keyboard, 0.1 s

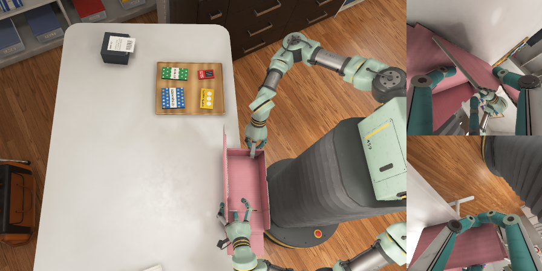R 301 1223 408, 2 89 -45, 71 -33 -63, 19, tips 0 8 140, 11 9 139, -23 20 143. L 210 1189 162, -3 53 85, -97 -22 10, 76, tips 0 46 146, 41 -22 147, -39 -23 147. Base. Camera 2100, 7 93 36, 100 -8 0

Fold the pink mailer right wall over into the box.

R> r1 x16 L> z16
